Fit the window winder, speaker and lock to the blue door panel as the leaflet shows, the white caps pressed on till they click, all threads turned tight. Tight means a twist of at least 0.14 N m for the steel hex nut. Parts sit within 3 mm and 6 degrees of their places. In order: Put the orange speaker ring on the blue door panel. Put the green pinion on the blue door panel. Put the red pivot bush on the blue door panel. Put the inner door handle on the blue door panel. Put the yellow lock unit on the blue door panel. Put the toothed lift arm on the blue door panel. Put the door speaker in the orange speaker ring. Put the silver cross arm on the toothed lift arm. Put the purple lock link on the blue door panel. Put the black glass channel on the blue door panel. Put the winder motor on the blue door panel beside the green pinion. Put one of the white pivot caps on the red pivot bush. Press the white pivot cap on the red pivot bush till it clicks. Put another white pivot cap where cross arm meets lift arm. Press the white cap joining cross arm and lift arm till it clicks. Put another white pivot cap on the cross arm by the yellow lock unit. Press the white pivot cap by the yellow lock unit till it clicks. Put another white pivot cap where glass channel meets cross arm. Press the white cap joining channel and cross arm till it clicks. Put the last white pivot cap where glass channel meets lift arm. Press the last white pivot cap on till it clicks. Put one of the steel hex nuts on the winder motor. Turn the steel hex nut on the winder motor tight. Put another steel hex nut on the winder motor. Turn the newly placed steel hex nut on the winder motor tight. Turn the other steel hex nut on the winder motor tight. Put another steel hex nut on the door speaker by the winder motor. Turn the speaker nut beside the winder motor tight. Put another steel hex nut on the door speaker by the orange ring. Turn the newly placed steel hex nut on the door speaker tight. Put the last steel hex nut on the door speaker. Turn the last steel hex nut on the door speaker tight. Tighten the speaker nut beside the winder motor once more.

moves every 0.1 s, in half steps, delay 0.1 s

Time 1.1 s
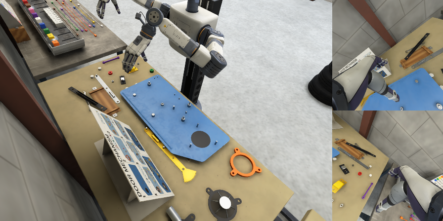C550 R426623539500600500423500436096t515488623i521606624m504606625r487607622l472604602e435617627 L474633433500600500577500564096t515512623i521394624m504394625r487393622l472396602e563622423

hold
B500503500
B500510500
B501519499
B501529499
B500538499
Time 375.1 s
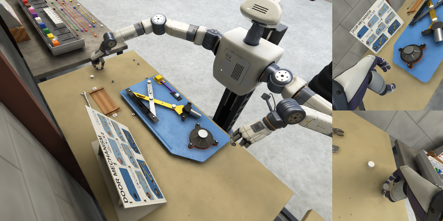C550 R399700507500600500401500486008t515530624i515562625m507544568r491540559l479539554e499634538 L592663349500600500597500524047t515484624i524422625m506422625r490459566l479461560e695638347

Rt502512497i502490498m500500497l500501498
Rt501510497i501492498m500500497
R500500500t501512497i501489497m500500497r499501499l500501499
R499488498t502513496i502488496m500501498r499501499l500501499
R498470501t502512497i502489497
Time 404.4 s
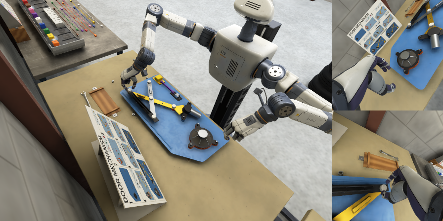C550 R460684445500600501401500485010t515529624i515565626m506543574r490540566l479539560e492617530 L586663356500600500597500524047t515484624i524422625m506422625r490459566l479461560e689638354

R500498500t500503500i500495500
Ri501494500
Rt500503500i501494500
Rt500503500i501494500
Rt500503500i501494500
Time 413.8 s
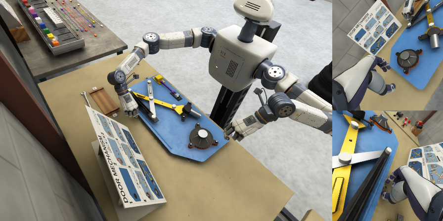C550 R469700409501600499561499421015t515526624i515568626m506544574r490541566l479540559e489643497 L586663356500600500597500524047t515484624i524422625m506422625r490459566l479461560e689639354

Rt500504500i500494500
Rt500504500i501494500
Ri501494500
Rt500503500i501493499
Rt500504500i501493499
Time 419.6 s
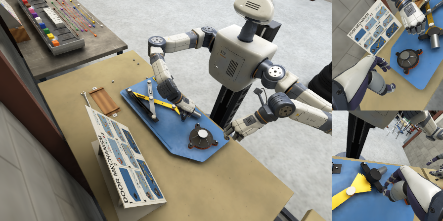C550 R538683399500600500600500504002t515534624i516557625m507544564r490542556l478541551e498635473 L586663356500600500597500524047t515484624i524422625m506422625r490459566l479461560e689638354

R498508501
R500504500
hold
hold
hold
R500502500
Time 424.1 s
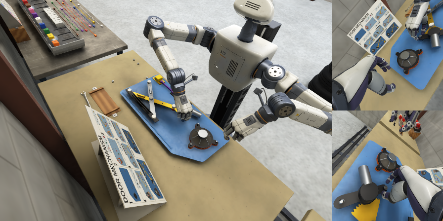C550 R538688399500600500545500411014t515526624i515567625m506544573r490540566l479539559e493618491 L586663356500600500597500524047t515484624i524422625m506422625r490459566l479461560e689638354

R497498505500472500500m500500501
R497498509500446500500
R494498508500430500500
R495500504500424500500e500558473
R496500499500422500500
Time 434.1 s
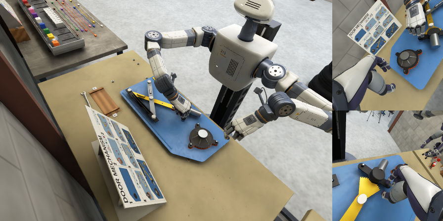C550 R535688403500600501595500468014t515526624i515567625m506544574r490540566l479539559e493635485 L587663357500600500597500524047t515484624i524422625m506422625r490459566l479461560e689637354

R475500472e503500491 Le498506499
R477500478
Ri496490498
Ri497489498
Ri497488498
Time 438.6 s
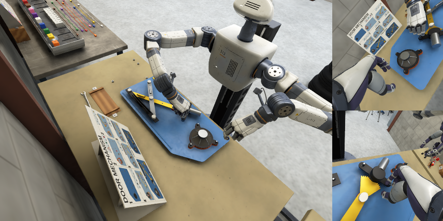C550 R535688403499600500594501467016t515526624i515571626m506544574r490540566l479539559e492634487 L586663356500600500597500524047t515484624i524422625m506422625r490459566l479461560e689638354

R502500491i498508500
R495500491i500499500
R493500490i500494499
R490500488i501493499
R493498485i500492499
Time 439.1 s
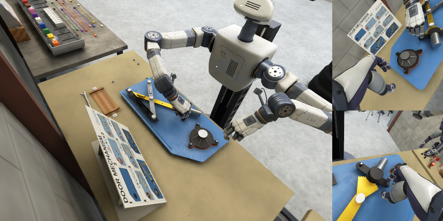C550 R534688401500600500594500467018t515526624i515574626m506544574r490540566l479539559e493635485 L587663356500600500597500524047t515484624i524422625m506422625r490459566l479461560e689638354

R500494485500500500500i500490499
R511490488498482494500i500489498e510498476
R521486494497456489500i501489498
R520486498498430488500i501492498
R512490498500416492500i500501500
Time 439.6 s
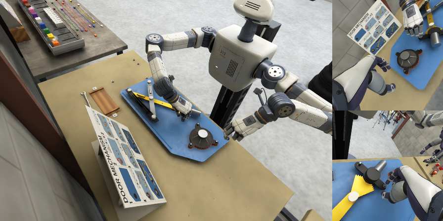C550 R538685399506600500600494500012t515526624i516562624m506543574r490540566l479539559e496637477 L586663356500600500597500524047t515484624i524422625m506422625r490459566l479461560e689638354

R504494499501434496500i499504501e534504433
R502498499502468499500
hold
hold
R498500501500500500500i500501500
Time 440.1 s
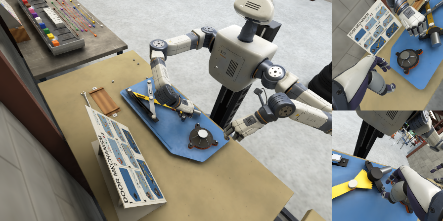C550 R538685399507600502597493521014t515526624i515566625m506544574r490540566l479539559e500637468 L586663356500600500597500524047t515484624i524422625m506422625r490459566l479461560e689638354

hold
hold
R502502499500494500500
R500506500500486500500
R500508500500484500500
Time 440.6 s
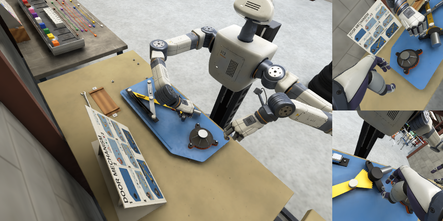C550 R538685399507600502596493527014t515526624i515567625m506544574r490540566l479539559e501638467 L586663356500600500597500524047t515484624i524422625m506422625r490459566l479461560e689638354

R501510498500486500500
R501516498
R500518500
R499514502
hold
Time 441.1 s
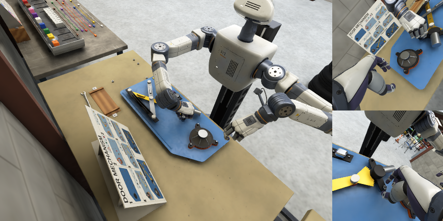C550 R538689399507600502595493532014t515526624i515567625m506544574r490540566l479539559e502640466 L586663356500600500597500524047t515484624i524422625m506422625r490459566l479461560e689638354

hold
hold
Rt500505500i500496500
hold
Rt500505500i500495500
Rt500504500i500495500
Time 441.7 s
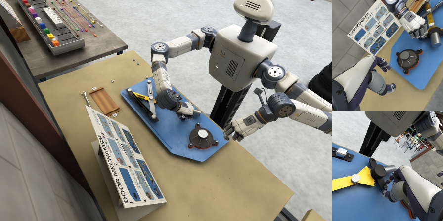C550 R538689399507600502595493532007t515531624i515563625m506544574r490540566l479539559e502640466 L586663356500600500597500524047t515484624i524422625m506422625r490459566l479461560e689638354

Rt500504500i500495500
Rt500505500i500499500
Rt500506498i501493498
Rt500508497i501493497m500500498r500500498l500501499
Rt501510497i502490497m500500497r500500497l500501498
R502500499t501511497i502490497m500500497
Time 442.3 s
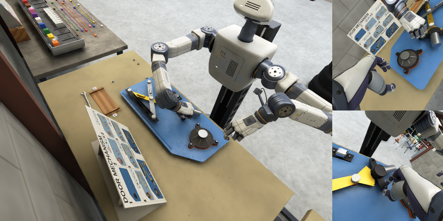C550 R538689399507600502595493531003t515533624i516559625m506544572r490540564l479540558e502640466 L586663356500600500597500524047t515484624i524422625m506422625r490459566l479461560e689638354

Rt501512497i502489497m500500497r500500497l500500498
Rt501513496i502489496m500500497r500500497l500500498
Rt501514496i502488496m500500497l500500498
Rt501515495i502486495m500500497r500501498l501501498
R501500502500508500500t501517495m500500497r500501498l501501498
R501498502500522500500t501518494i502485494
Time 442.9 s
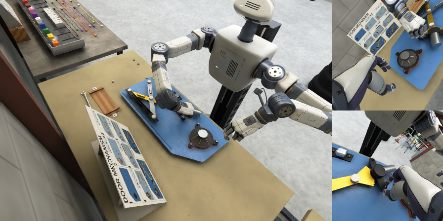C550 R538689399507600502596493528002t515534624i516558625m506544567r490541560l479541554e502640466 L586663356500600500597500524047t515484624i524422625m506422625r490459566l479461560e689638354

R501498502500534500500t502519493i503484494r500501498e479494534
R500498500500540500500t502520493i503483493l500500499
R500498500498540501500t502521492i503482493
R500500500498540501500i503481492
R500498500499532498500t503522492i503480492m500501498l500500499
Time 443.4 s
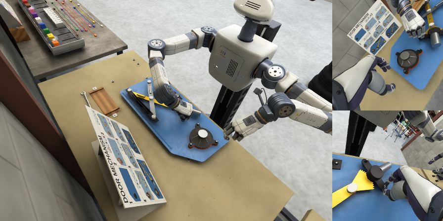C550 R538689399506600499600494496001t514535624i519557625m506544566r490542558l479541553e497639475 L586663356500600500597500524047t515484624i524422625m506422625r490459566l479461560e689638354

R500498500499518498500t503514495i500488495r500501498l500501498
Rt504517494i499485494m500501498
Rt505514496i501488496m500500498
hold
R500500500500502500500
R500500500500512500500t505515495
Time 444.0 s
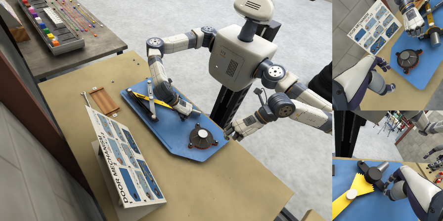C550 R538689399507600499599493490002t514534624i516557625m506545563r490543556l478542551e496640477 L586663356500600500597500524047t515484624i524422625m506422625r490459566l479461560e689638354

R500500500500522500500e491488517
R500500500500528500500
R500500500500528500500t506518494i503485494
R500500500500518500500t507521492i503483492
R500500500500508500500t508524491i504480491
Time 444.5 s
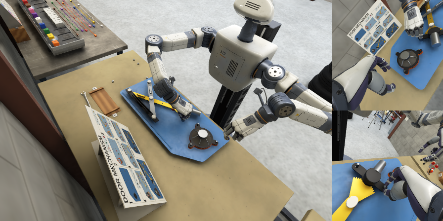C550 R538689399507600498596493472001t513535624i517557625m506545563r490543556l478542551e494638482 L586663356500600500597500524047t515484624i524422625m506422625r490459566l479461560e689638354

Rt509527488i504478489
Rt509529487i505475488
Rt509531486i505474487
hold
R500498500500502500500t510530486
R500498500500504500500
R500498500500504500500t510523491i503480491r499501499
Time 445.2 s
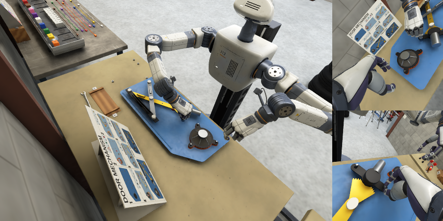C550 R538689399507600498595493470000t513536624i517557625m506545563r490543556l478542551e493638483 L586663356500600500597500524047t515484624i524422625m506422625r490459566l479461560e689638354

R502498499500504500500t510524490i503479490
Rt510527488i504476489
Rt511530486i505474487
R500500500
hold
Rt511530486
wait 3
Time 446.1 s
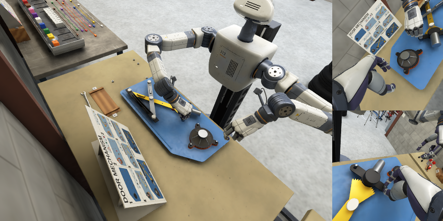C550 R538689399507600498595493469000t513535624i517557625m506545563r490543556l478542551e493638483 L586663356500600500597500524047t515484624i524422625m506422625r490459566l479461560e689638354

hold
hold
Rt512530486
hold
hold
hold
hold
hold
Rt513530486
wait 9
Rt514530485
hold
hold
hold
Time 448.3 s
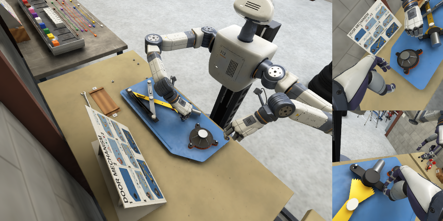C550 R538689399507600498595493469000t515535624i517557625m506545563r490543556l478542551e493638483 L586663356500600500597500524047t515484624i524422625m506422625r490459566l479461560e689638354

hold
hold
hold
hold
hold
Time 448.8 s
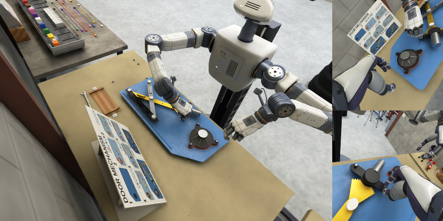C550 R538689399507600498595493469001t516535624i517557625m506545563r490543556l478542551e493638483 L586663356500600500597500524047t515484624i524422625m506422625r490459566l479461560e689638354

R502498501500516500500
R502498501500532500500
R501498502500542500500
R501498502500540500500e490476535
R502498501500526500500
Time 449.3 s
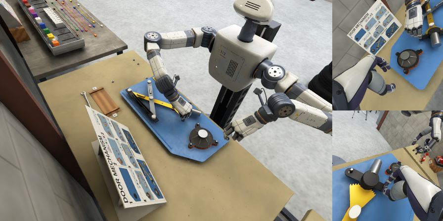C550 R538689399505600496584493446001t516535624i517557625m506545563r490543556l478542551e491635488 L586663356500600500597500524047t515484624i524422625m506422625r490459566l479461560e689638354

hold
R502498499499504498500
hold
hold
R502498501500518500500
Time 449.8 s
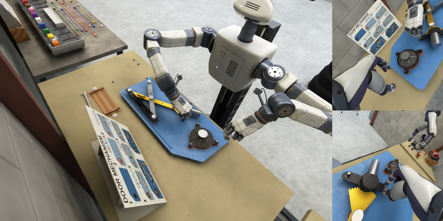C550 R538689399506600496582493444001t516535624i517557625m506545563r490543556l478542551e491634489 L586663356500600500597500524047t515484624i524422625m506422625r490459566l479461560e689638354

R502500499500532500500
R501500502500540500500
R500498500500540500500
R502498499500526500500
R502498499500512500500t515531485i504474487
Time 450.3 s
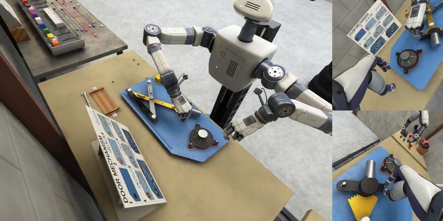C550 R538689399504600495565493425001t514535624i517557625m506545563r490543556l478542551e490629493 L586663356500600500597500524047t515484624i524422625m506422625r490459566l479461560e689638354

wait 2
Rt512524491i503480491
Rt505509498i501493498
Rt500499500i500501500
R500500500t500497499i500503500
Rt501496499i500505500
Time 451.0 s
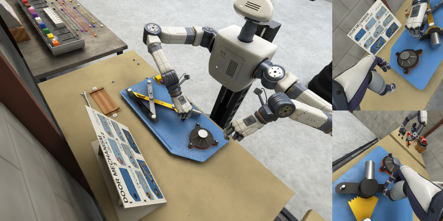C550 R538688399504600495565493424004t513532625i517558625m506545563r490543556l478542551e491628493 L586663356500600500597500524047t515484624i524422625m506422625r490459566l479461560e689638354

Rt501492500i499510500m500499505r500498503l501498502
Rt501494500m500499504r500499503l501497503
Rt501497500i499505500m500499508r500498506l500499504
Rt501500500i499501500r500499503l500499503
Rm500501504r501497504
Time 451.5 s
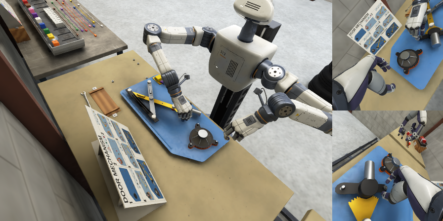C550 R538689399504600495565493424015t515526624i516568625m506543570r490541561l478540555e490628493 L586663356500600500597500524047t515484624i524422625m506422625r490459566l479461560e689638354

R500498500m500500502r500498503l501500502
R500488500m500500502r500499503l501500502e501488502
R500478500500494500500m500500502e501486502
R500480500500484500500m500500502r500501502l500500502
R500490500500472500500
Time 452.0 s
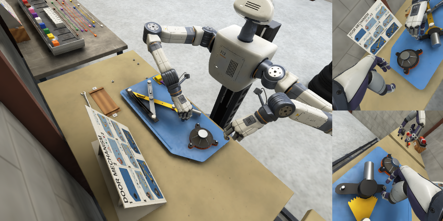C550 R538685399504600495568493427014t515526624i515568625m506543573r490540565l479539558e491627493 L586663356500600500597500524047t515484624i524422625m506422625r490459566l479461560e689638354

R499498498500464500500l500500502
R500502500500460500500
R500500500500460500500
R500500500500460500500
R500500500500460500500e510516465
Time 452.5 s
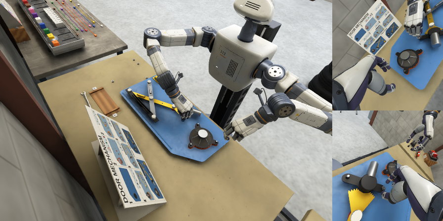C550 R538685399506600496586493449014t515526624i515568625m506543574r490540566l478539560e492634488 L586663356500600500597500524047t515484624i524422625m506422625r490459566l479461560e689638354

R502500499500458500500
R500500500500458500500
R500500500500460500500
R500500500502460499500
R502500499502460499500e518502457
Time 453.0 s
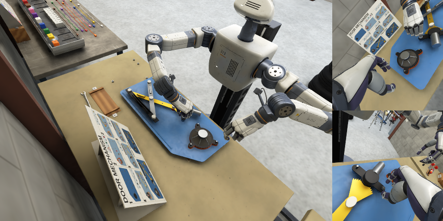C550 R538685399507600498599493485014t515526624i515568625m506543574r490540566l478539560e495638479 L586663356500600500597500524047t515484624i524422625m506422625r490459566l479461560e689638354

R499500498501458502500
R499500498501458502500
R500500500500460500500
R500500500500464500500
R500500500500472500500e516494470
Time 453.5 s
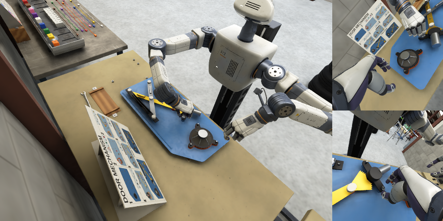C550 R538685399507600501598493519014t515526624i515568625m506543574r490540566l478539560e500638469 L586663356500600500597500524047t515484624i524422625m506422625r490459566l479461560e689638354

R500500500500480500500
hold
hold
hold
R500508500502500501500
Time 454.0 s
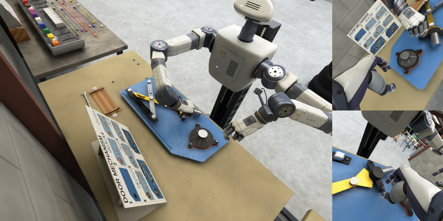C550 R538685399507600501596493528014t515526624i515568625m506543574r490540566l478539560e501637467 L586663356500600500597500524047t515484624i524422625m506422625r490459566l479461560e689638354

R502514499
R502518499
R500516500
R498510501
hold
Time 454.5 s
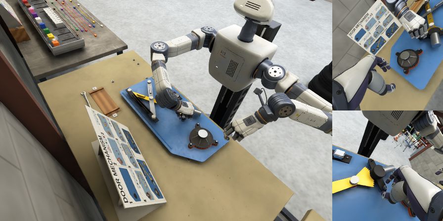C550 R538689399506600502596493528014t515526624i515568625m506543574r490540566l478539560e502639466 L586663356500600500597500524047t515484624i524422625m506422625r490459566l479461560e689638354

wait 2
Rt500504500i500496500
hold
Ri500496500
Rt500503500i500496500
Rt500503500i500496500
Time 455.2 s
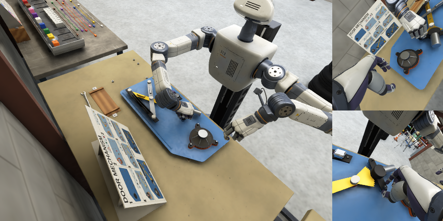C550 R538689399506600502596493528008t515530624i515563625m506543574r490540566l478539560e502639466 L586663356500600500597500524047t515484624i524422625m506422625r490459566l479461560e689638354

Rt500503500i501495500
Rt500503500i501495500
Rt500503500i501495500
Rt499500500i500499500
Rt501511497i502489496m500500499r500500499l500500499
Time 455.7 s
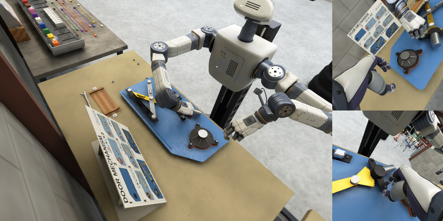C550 R538689399506600502596493528004t515532624i516559626m506543574r490540566l478539560e502639466 L586663356500600500597500524047t515484624i524422625m506422625r490459566l479461560e689638354

Rt503522491i504478490m500500497r500500497l501500497
Rt504530487i505472485
Rm500500497r500500497l501501497
Ri506472486m500500497r500500497l501501497
Rm500500497
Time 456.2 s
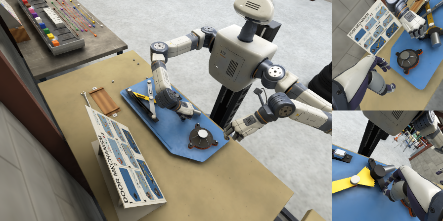C550 R538689399506600502596493528000t515535624i516556625m507543570r490540562l479540556e502639466 L586663356500600500597500524047t515484624i524422625m506422625r490459566l479461560e689638354

Rm500500497r500500497l500500498
hold
R500500500500502500500m500500497r500501497l500500498
R500500500500514500500
R500498500498528501500
R500498500498536501500m500500497r500501498l500501499
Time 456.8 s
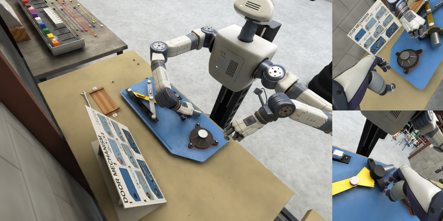C550 R538689399506600501598494517000t513535624i516557625m507544566r490541558l479540552e500640469 L586663356500600500597500524047t515484624i524422625m506422625r490459566l479461560e689638354

R500500500500538500500e479494535
R499500498499538498500
R499498498499536498500t508529488m500501499r499501499l500501499
R499500498500524500500
R499500496500512500500
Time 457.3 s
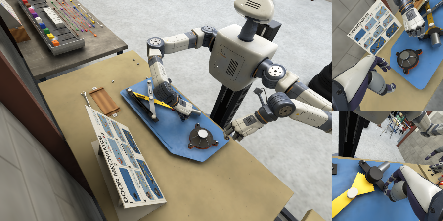C550 R538689399507600500599493490001t511535624i516556625m507545563r490542556l478542551e496639477 L586663356500600500597500524047t515484624i524422625m506422625r490459566l479461560e690637354

Rt510529487r500501500
hold
hold
R499500498498506501500
R499500498498512501500
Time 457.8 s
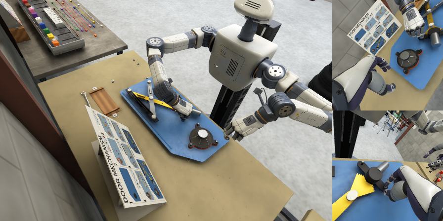C550 R538689399507600499599493487001t511535624i516556625m507545563r490543556l478542551e496639478 L586663356500600500597500524047t515484624i524422625m506422625r490459566l479461560e690637354

R499500498500514500500t511529486i505473486
R499500496500514500500
hold
hold
hold
